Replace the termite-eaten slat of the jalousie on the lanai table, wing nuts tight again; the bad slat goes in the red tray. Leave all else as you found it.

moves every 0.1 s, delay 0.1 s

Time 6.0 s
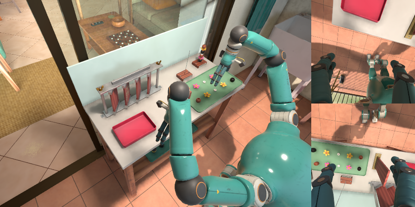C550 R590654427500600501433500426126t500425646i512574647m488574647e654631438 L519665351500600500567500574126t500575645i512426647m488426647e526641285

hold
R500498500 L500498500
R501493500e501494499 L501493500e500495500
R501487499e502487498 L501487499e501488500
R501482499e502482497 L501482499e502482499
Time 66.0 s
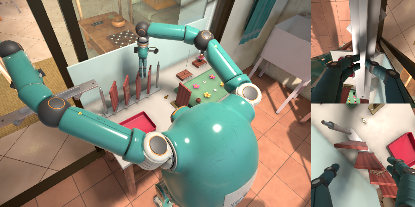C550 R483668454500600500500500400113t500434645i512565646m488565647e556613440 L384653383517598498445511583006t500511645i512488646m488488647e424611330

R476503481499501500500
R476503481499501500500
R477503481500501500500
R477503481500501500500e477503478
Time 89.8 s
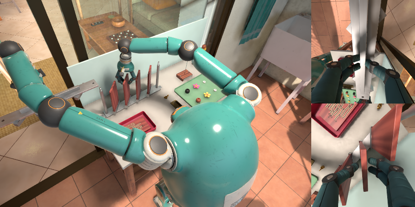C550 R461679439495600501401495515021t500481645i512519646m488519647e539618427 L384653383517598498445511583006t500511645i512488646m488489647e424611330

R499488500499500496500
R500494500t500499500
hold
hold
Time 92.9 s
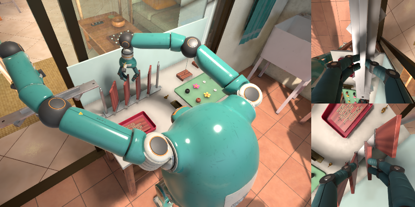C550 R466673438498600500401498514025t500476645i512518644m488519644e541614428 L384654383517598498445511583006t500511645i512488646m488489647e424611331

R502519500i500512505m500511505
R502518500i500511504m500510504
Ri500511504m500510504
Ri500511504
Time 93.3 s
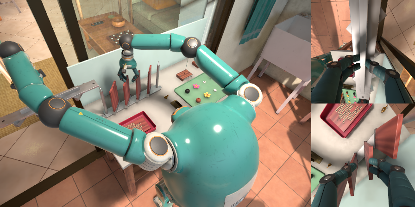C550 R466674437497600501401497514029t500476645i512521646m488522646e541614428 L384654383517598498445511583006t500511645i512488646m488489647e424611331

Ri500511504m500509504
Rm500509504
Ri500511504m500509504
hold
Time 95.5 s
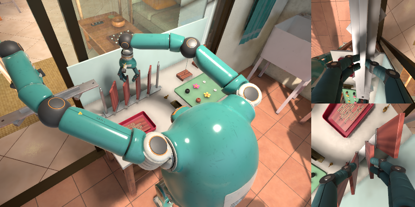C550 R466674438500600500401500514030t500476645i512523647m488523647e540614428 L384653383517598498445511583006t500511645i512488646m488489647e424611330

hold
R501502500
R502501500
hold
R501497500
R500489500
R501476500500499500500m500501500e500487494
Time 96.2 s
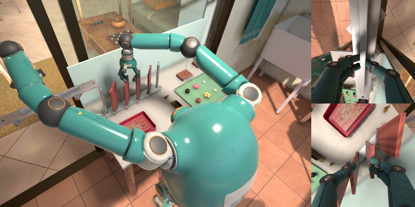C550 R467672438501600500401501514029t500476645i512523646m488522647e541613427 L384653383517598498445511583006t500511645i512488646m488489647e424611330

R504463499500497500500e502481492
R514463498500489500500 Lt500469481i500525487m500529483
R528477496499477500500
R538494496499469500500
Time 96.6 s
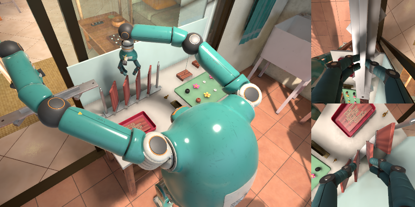C550 R469659437500600501400500507030t500476645i512523646m488523647e543606426 L384653383517598498445511583006t500511645i512488646m488489647e424611330

R541499495499467501500e542487528
R540499495499467501500 L504499503
R539500495499467500500 L510499507
R537501498500467499500t500502500i500499500m500498500 L520498516e503493498
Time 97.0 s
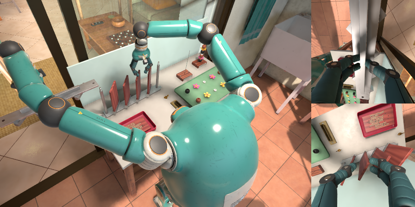C550 R488657434499600499411499454030t500476645i512523646m488523647e565601439 L385653384517598498445511583006t500511645i512488646m488489647e424611330

R534503503500466499500t500507498i500496499m500494498 L531499525e503492501
R529503508499466500500t500503499i500498499m500497499 L538500532e504493505
R526504512499467500500t500499500i500500501m500501500 L541500534
R523504515499467500500t500497501i500501501m500502501 L542499535
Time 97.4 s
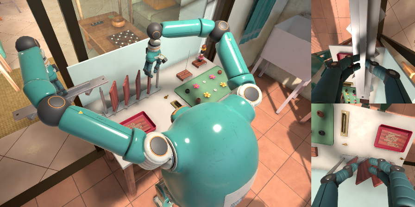C550 R502658435500600499445499416023t500480644i512520646m488519646e578603445 L400653395517599498445511583006t500511645i512488646m488489647e425608332

R521504518500467500500m500502501e520509510 L542498534
R521504519500466500500e520507508 L542499534
R521504518500466500500e520508508 L542499534
R520505519500466500500e521508507 L542499535
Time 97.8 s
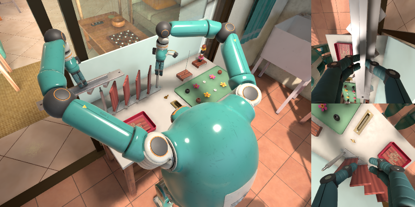C550 R511660441500600498486498401027t500477645i512522647m488522647e585606448 L416653407517598498445511583006t500511645i512488646m488489647e428606337

R520505519500466500500 L542500535
R520506519499467500500 L542498535500500500500
R520512518499467500500 L542500534
R516523515500473500500 L542499535
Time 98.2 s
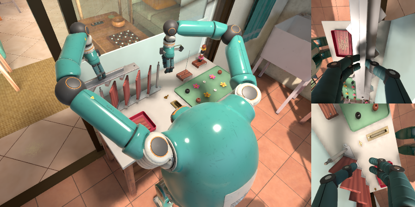C550 R521663450501600497541497409027t500477645i512522647m488522647e596612451 L438654423517598498445511583006t500511645i512488646m488489647e436605352

R510538508500484500500 L542498535
R504550503500493500500e504520506 L542499534e525498532
R501554501e501520505 L541499534e529499533
R500555500e498523505 L537502531e527503530
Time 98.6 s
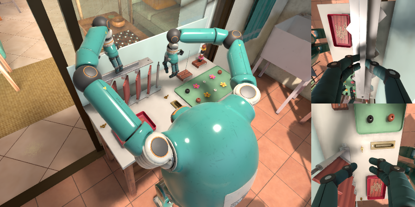C550 R525677453502600497560497420027t500477645i512522647m488522647e599618453 L455654436517598498445512583006t500511645i512488646m488489647e444605363

R500555500e497525505 L530509525e521506523
R500555499e496526504 L519516516
R500551499e495525503 L507516506
R500543499 L501512500
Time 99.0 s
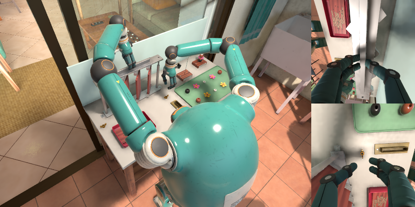C550 R525704453502600497560497420027t500477645i512522647m488522647e597631456 L469658446517598498445512583006t500511645i512488646m488489647e454607373

R500532499 L499508499
R500516500
R501507500
hold
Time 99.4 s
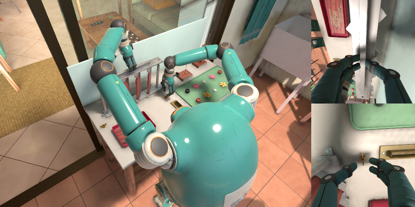C550 R525715453502600498560497420027t500477645i512522647m488522647e596636456 L469661446517598498445511583006t500511645i512488646m488489647e453608373

hold
R499499500
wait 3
L500500499
L500502499501500501500
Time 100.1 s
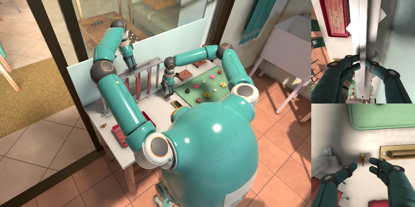C550 R525715453502600498560497420027t500477645i512522647m488522647e596637456 L469661446517598498445511583006t500511645i512488646m488489647e453608373

L500504499
L500503500
L500503500
L500503500501500500500
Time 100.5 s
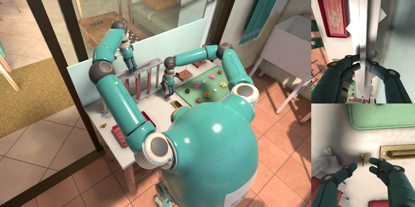C550 R525715453502600498560497420027t500477645i512522647m488522647e596637456 L469663446517599499445510583006t500511645i512488646m488489647e452608372

L500503500
L500504500500500500500
L501505500
L500505500
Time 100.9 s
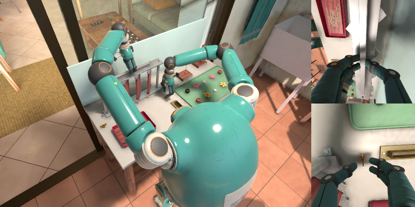C550 R525715453502600498560497420027t500477645i512522647m488522647e596637456 L469665446517599499445510583006t500511645i512488646m488489647e451609372

L500504500
L500504499
L500504499
L500504500
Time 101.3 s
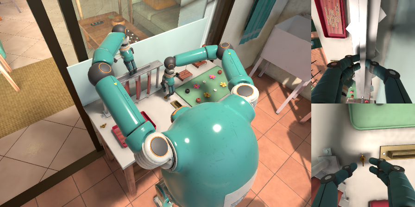C550 R525715453502600498560497420027t500477645i512522647m488522647e596637456 L469667446517599500445510583006t500511645i512488646m488489647e450610372

L500506500
L500507500
L500505500
L500503500
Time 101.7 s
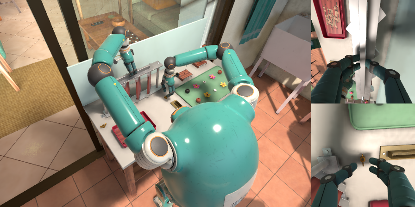C550 R525716453502600498560497420027t500477645i512522647m488522647e596637456 L469670446517599499445510583006t500511645i512488646m488489647e450611372

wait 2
L500505500
L501508500
L501511500
L500513500
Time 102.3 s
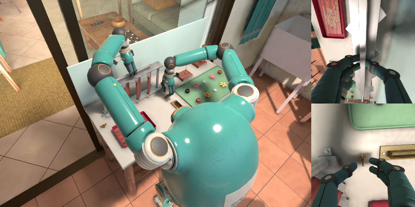C550 R525715453502600498560497420027t500477645i512522647m488522647e596637456 L469670446517599500445509583006t500511645i512488646m488489646e450611372

Lt500468480m500527486
hold
L500508500
L500506500t500476486i500520491m500522490
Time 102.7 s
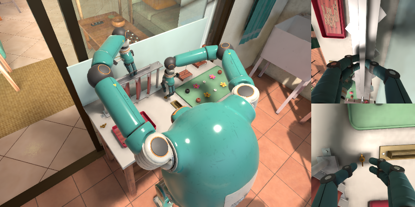C550 R525716453502600498560497420027t500477645i512522647m488522647e596637456 L469670446517599500445509583006t500510644i512487646m488488646e450612372

L500505500t500491496i500507497m500508497
Lt500501500i500499500m500499500
Lt500502500i500498500m500498500
Lt500503500i500498500m500498500
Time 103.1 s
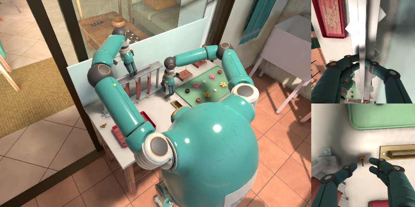C550 R525716453502600498560497420027t500477645i512522647m488522647e596637456 L469670446517599500445510583008t500511644i512486646m488487647e450612372

Lt500504500i500497500m500497500
Lt500508501i500495500m500495500
Lt500509502i500497500
Lt500510502i500498500
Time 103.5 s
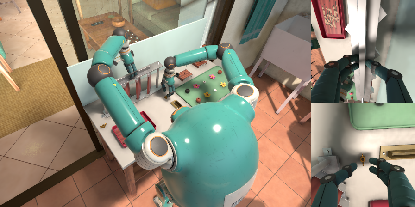C550 R525715453501600498560497420027t500477645i512522647m488522647e596637456 L469671446517599500445510583015t500515644i512482646m488483647e450612372

Lt500509502
L500500501t500508502
L500493501t500507502
L499485499t500507501i500498500m500498499
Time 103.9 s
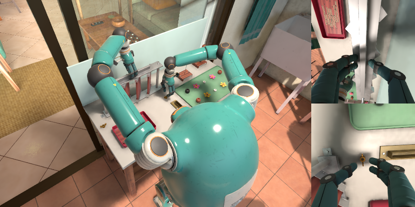C550 R525715453502600498560497420027t500477645i512522647m488522647e596637456 L469671446516599499445510583026t500523645i512480646m488480647e450611372

L493476490500500501500t500501500m500498500
L486474478t500497499
L477483467500499502500
L470495458499499503500
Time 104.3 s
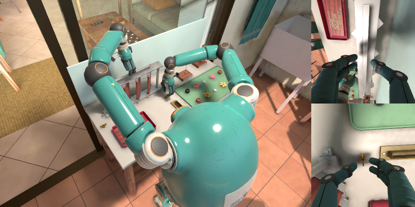C550 R525715453501600498560497420027t500477645i512522647m488522647e596637456 L465661440515599500445509583029t500525646i512479646m488478647e444605364

L468500455499499504500
L469500455499499504500t500499500e478491456
L469500455499499503500e482492458
L469501455498499503500e484496457
